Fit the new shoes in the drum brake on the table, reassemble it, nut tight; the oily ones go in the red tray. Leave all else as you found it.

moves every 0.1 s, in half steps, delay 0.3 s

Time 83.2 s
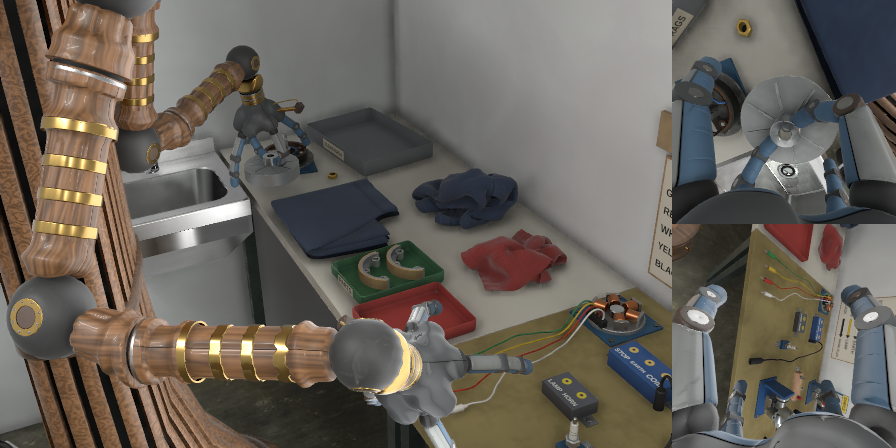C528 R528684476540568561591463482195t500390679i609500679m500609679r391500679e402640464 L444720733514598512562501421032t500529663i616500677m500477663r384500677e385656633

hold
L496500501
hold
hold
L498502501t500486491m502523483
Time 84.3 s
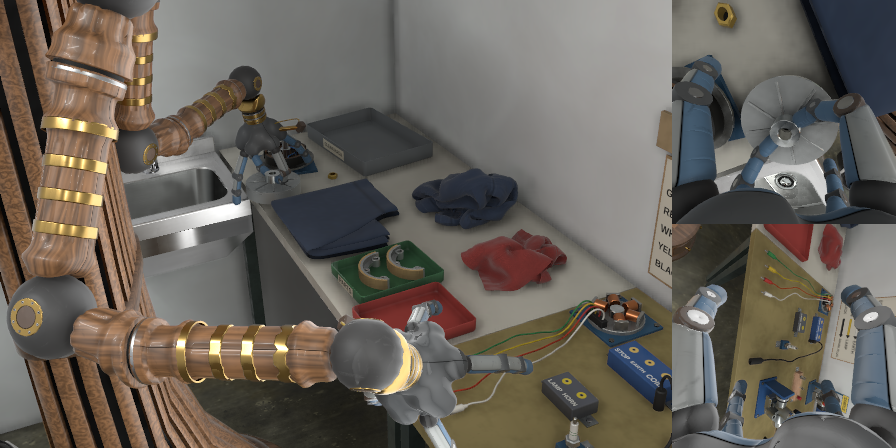C528 R528684475540568561591463482195t500390679i609500679m500609679r391500679e402640464 L444726733514598512562501422034t500530663i616500677m500476663r384500677e385656633

Lt500509507i516500491m499486504r482500491
Lt500505506i520500488m500489505r480500488
Lt500504505i520500487r481500488
Lt500503502i515500489m500499501r486500490
Lt500505503r490500492
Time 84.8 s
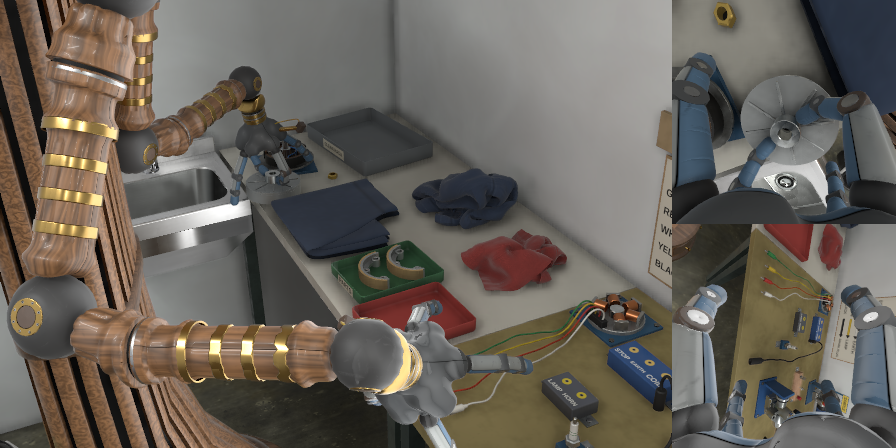C528 R528684475540568561591463482195t500390679i609500679m500609679r391500679e402640464 L444725733514598512562501421052t500536666i629500670m500464666r370500670e385656633

Lt500503500i506500495r495500495
Lt500501497i504500497r497500497
hold
hold
Lt500500502
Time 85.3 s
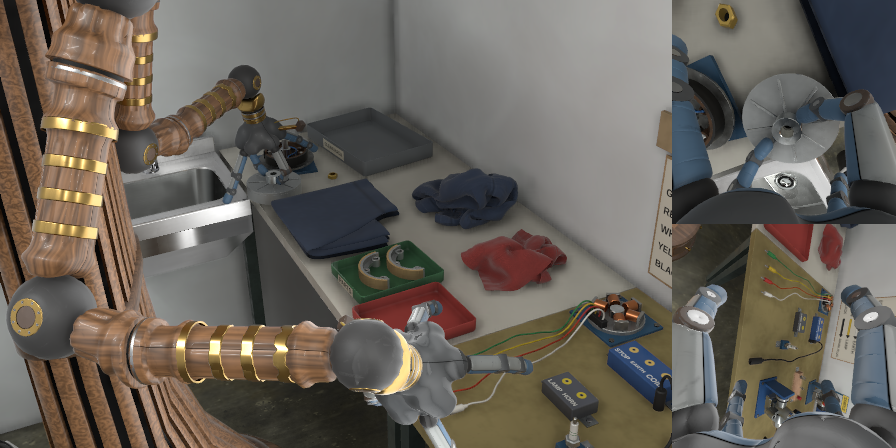C528 R528684475540568561591463482195t500390679i609500679m500609679r391500679e402640464 L444725733514598512562501421053t500536665i645500658m500463667r359500662e385656633

L498500501t500500503r495500496
Lt500500503m500499501
Lt500500503
Lr499500499
L499494502t500501502
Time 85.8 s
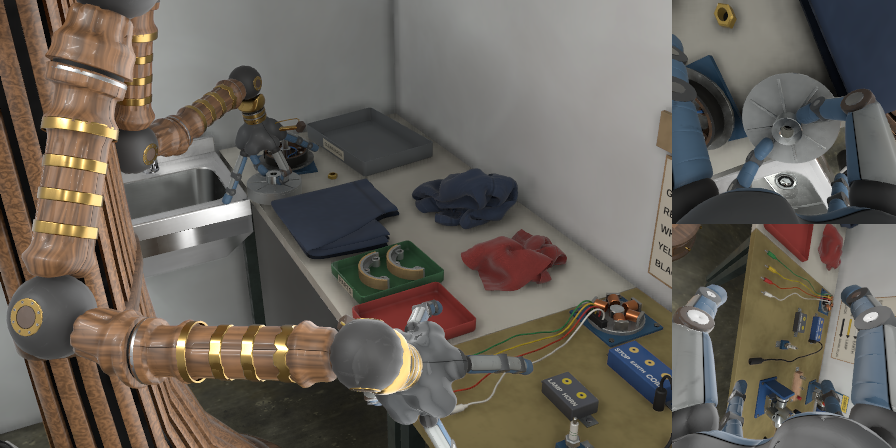C528 R528684475540568561591463482195t500390679i609500679m500609679r391500679e401640464 L444725733514598512562501421053t500536665i646500657m500463667r354500658e385656633

L497482503t500502502e493498504
L497460505500502500500
L501442510501510502500t500501500
L503430530502530506500t500500499
L504430551504550507500t500498497m500503496
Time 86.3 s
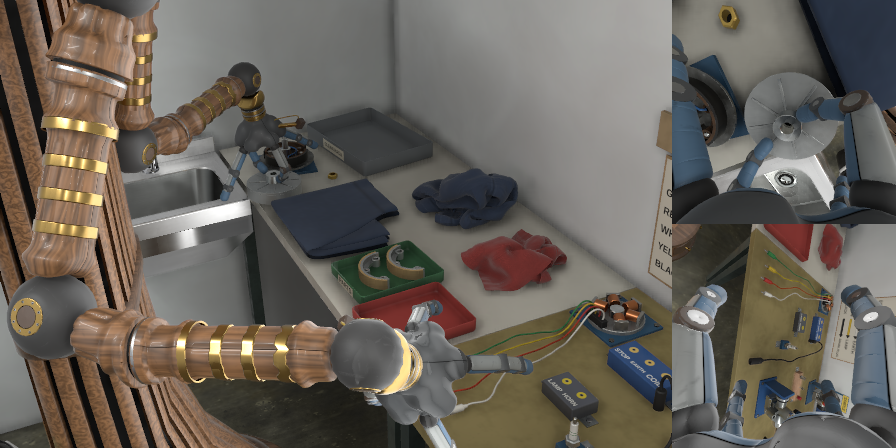C528 R528684476540568561591463482195t500390679i609500679m500609679r391500679e402640464 L444721733514598512561501421054t500537668i646500658m500463667r354500657e385656634

L506452563505560509500t500491496m500509496
L505476567503564510500t500488496m500512496
L507490569503566510500m500511499
L507496567503566510500m500511499
L505498567505566509500m500512500
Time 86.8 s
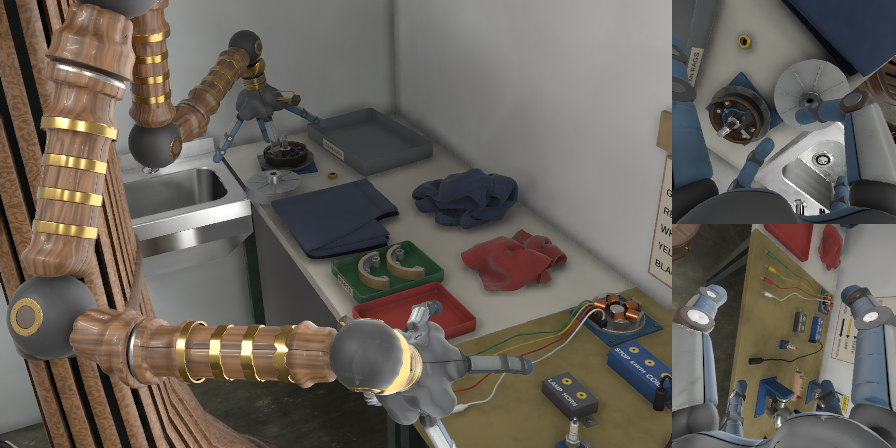C528 R528684476540568561591463482195t500390679i609500679m500609679r391500679e402640464 L445706748512599508513507401035t500527663i646500658m500472663r354500657e401658645

L505500567505566509500t500499500m500505500
L504500570505568509500t500495500m500505500
L505504574504570507500
L505508576504574507500t500495500
L504512572504570507500t500495500
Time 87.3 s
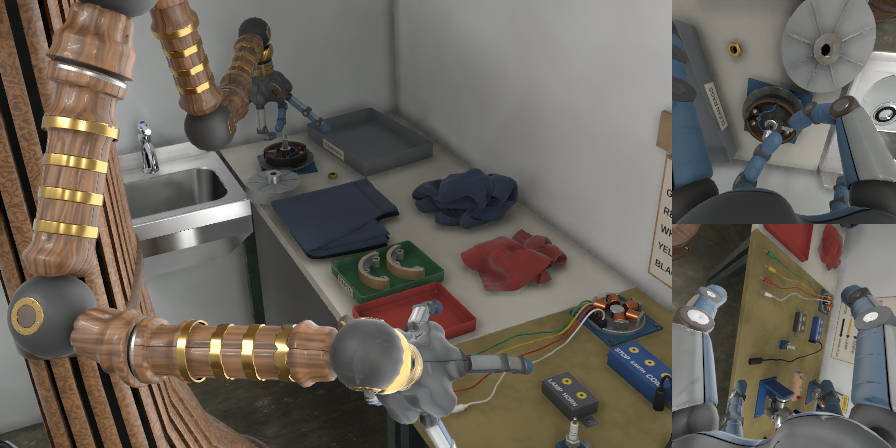C528 R529684476540568561591463482195t500390679i609500679m500609679r391500679e401640464 L447706764510599504456508411021t500523663i646500658m500483663r354500657e427655660

L504516565504564505500t500495501m500501500
L502514549503548503500t500499499i499500501m500504498r501500501
L501510531503530503500t500499500i500500499m500501500r501500500
L500506515502514501500t500499500i500500499r501500500
Li501500499r499500499
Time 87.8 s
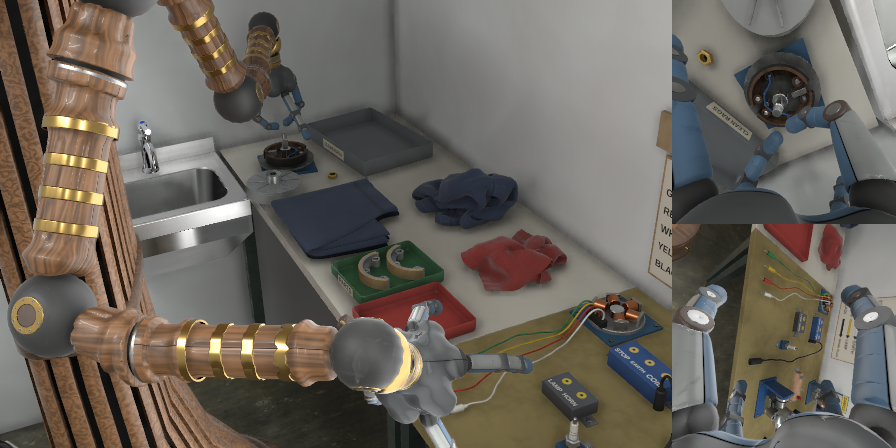C528 R528684476540568561591463482195t500390679i609500679m500609679r391500679e401640464 L449710783507600500411506455010t500516662i646500658m500486662r354500658e437647678

hold
hold
hold
L498508499
L498520499
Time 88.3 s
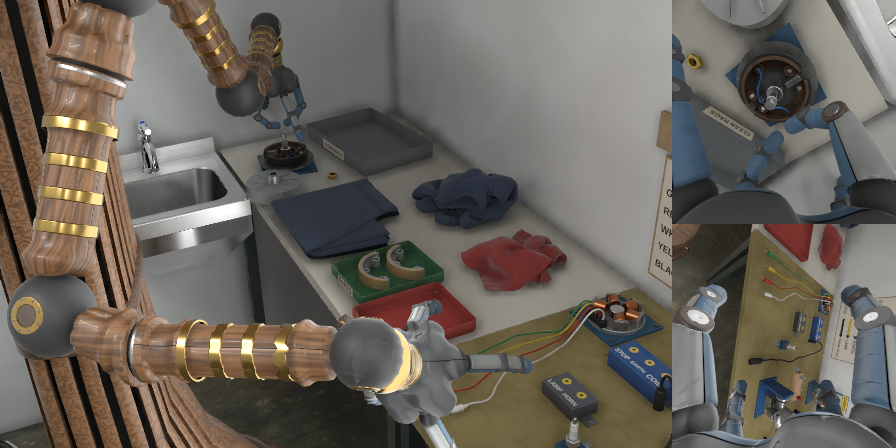C528 R528684476540568561591463482195t500390679i609500679m500609679r391500679e401640464 L449710784507600501409506459009t500515663i647500657m500486663r353500657e437647680

L496538499
L496550501
L498552501
L500544500
L498528499
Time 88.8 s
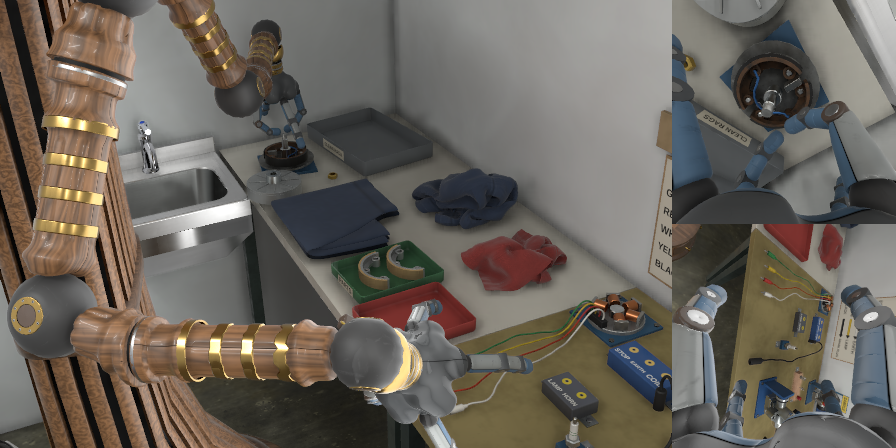C528 R528684476540568561591463482195t500390679i609500679m500609679r391500679e401640464 L449718784507600501409506459009t500515663i646500657m500486663r353500657e436647680

L498514499
L498506499
Lm500499500
L498504499500500500500
Lt500498500m500502500
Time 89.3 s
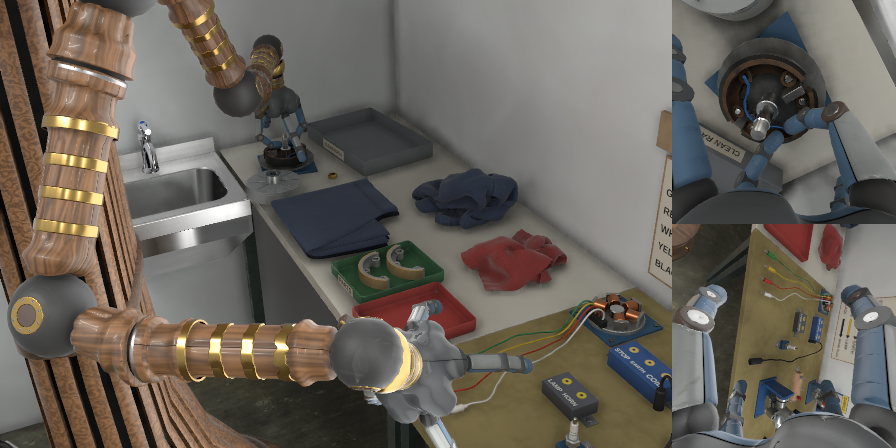C528 R528684476540568561591463482195t500390679i609500679m500609679r391500679e401640464 L449725784506600501409506459008t500514662i646500657m500486663r354500657e436647680

Lt500496501m500504501
L498502501t500496501
Lt500496501m500499501
Lt500499500m499500500
Lt500495496i496500503m499509493r504500503
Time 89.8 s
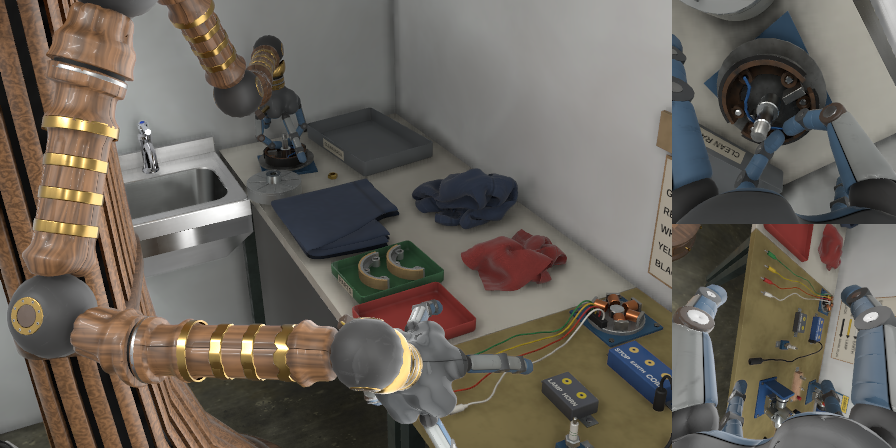C528 R528684476540568561591463482195t500390679i609500679m500609679r391500679e401640464 L449725784506600501409506459001t500510663i646500657m501489663r354500657e436647680

Lt500491491i493500506m499519485r507500506
Lt500487487i492500506m499524479r508500506
Lt500491492i492500506m500517486r508500506
Lt500494495i492500506m500511491r508500506
Li492500505r508500505
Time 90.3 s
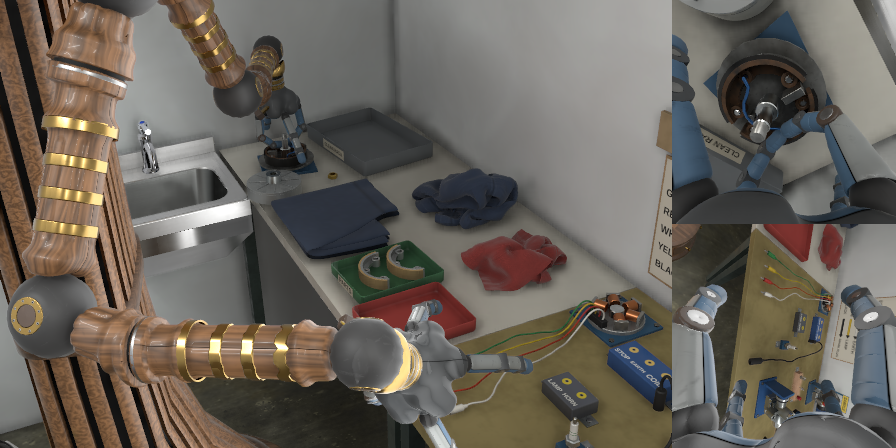C528 R528684476540568561591463482195t500390679i609500679m500609679r391500679e401640464 L449726784506600501409506459000t500508661i639500663m500491662r361500663e436647680

Li492500505r508500505
Li492500505r508500505
L498496499502500501500i492500505r508500505
L498492499i493500504r508500504
L499490498504500501500i492500504r508500504
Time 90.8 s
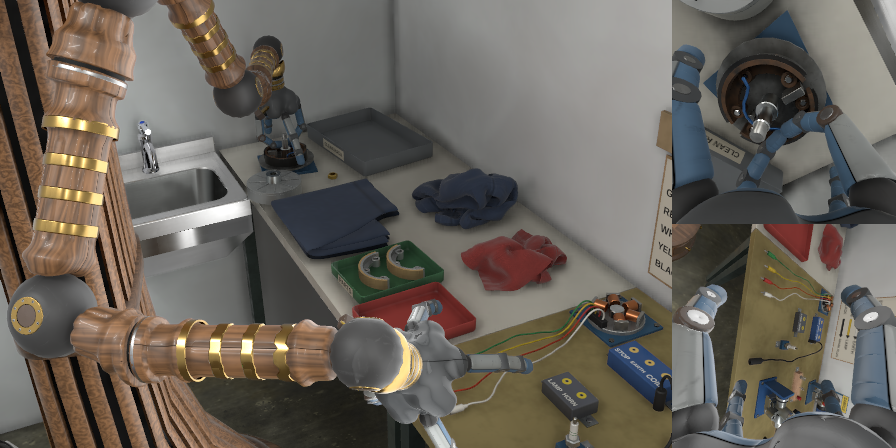C528 R528684476540568561591463482195t500390679i609500679m500609679r391500679e401640464 L449726784506600501409506459000t500508661i628500670m500491662r372500670e436647680

L499490498504500501500t500495495i493500504m500510492r507500504
Lt500496496i494500503m500509493
Li495500502r504500502
hold
Li499500501
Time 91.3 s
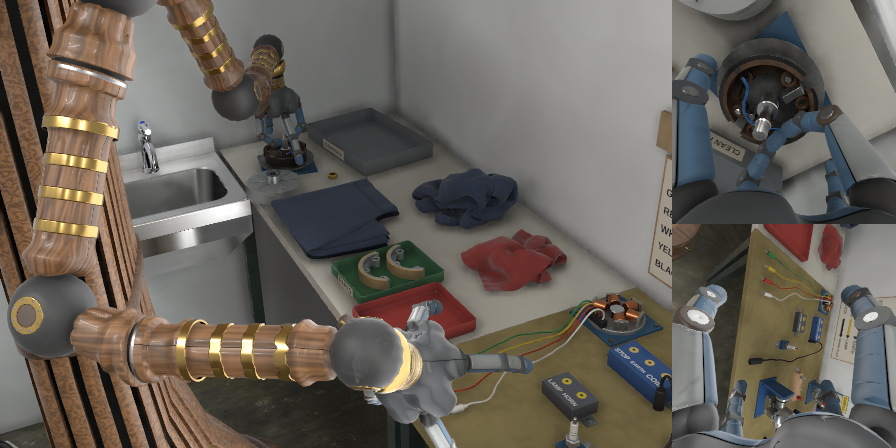C528 R528684476540568561591463482195t500390679i609500679m500609679r391500679e401640464 L449724784505600504409506459000t500508661i618500676m500491662r382500676e435648678

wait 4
L499496498
hold
hold
hold
L498500501492500502500
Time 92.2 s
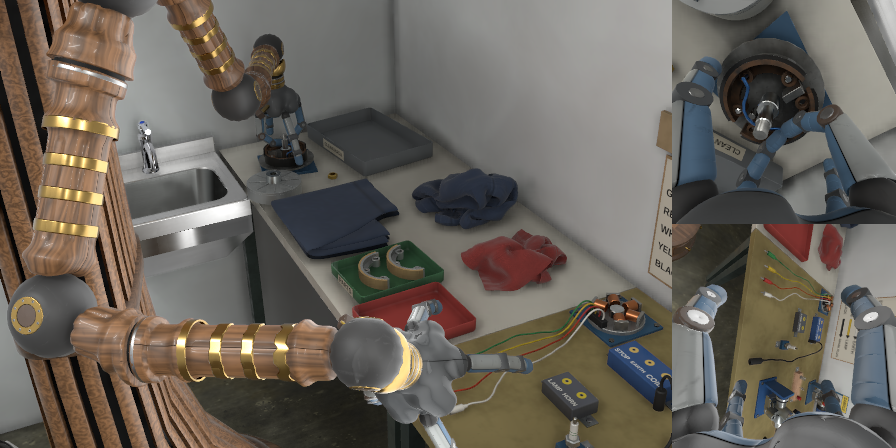C528 R528684476540568561591463482195t500390679i609500679m500609679r391500679e401640464 L449724784505600504409506459000t500508661i616500677m500491662r385500677e435648678

L499504502485500504500
L501502502484500515500t500494495m500510492
L502496501486502525500t500493494m500512490
L504492501487502529500t500491493m500514488
L504492501486502529500t500490491m500516486
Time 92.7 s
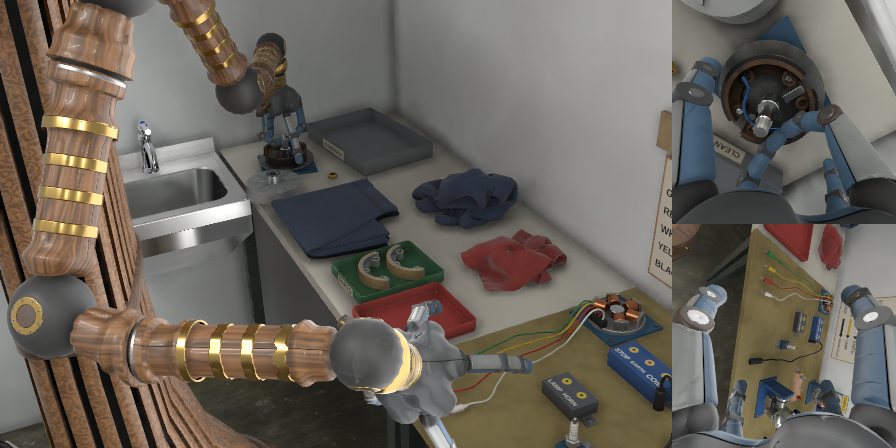C528 R528684476540568561591463482195t500390679i609500679m500609679r391500679e401640464 L449725784500600495409498459000t500508661i616500677m500491662r384500677e438644684

L504492499486502529500t500488490m500518484
L504492501486504531500t500487488m500520481
L502492501486504531500
L502490499487502529500
L499490498493502519500
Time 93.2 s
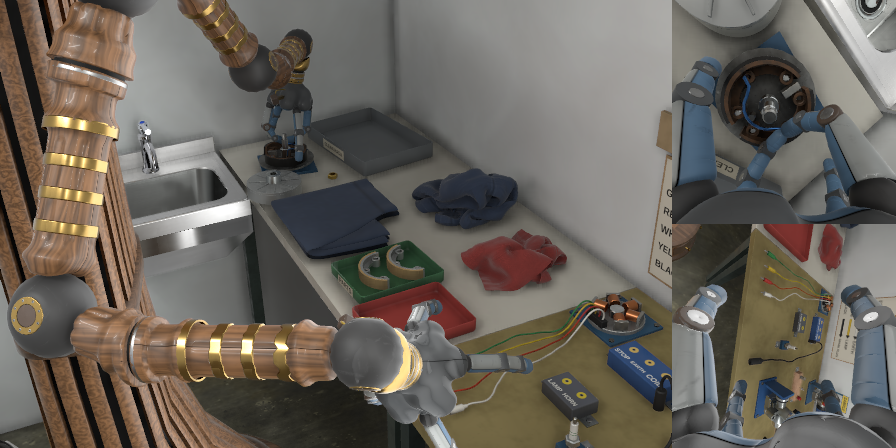C528 R528684476540568561591463482195t500390679i609500679m500609679r391500679e401640464 L449722784471594482413466464000t500508662i616500677m500492662r384500677e445635697

L499492498
hold
hold
hold
hold
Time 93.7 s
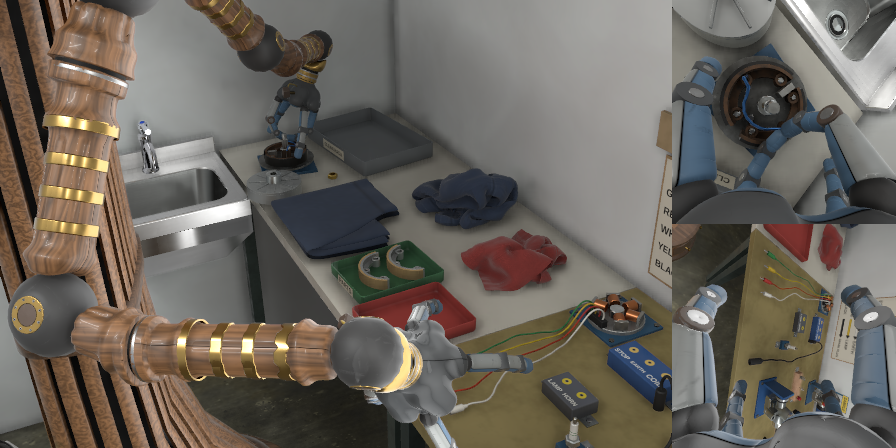C528 R528684476540568561591463482195t500390679i609500679m500609679r391500679e401640464 L449721784460589478417455467000t500508661i616500677m500492662r384500677e448629704

hold
Lt500489490m500518484
L498496499m500516485
L498486499t500490491m500515486
L499476496t500491492m500515487
L499456496m500514488
L497440490500498500500
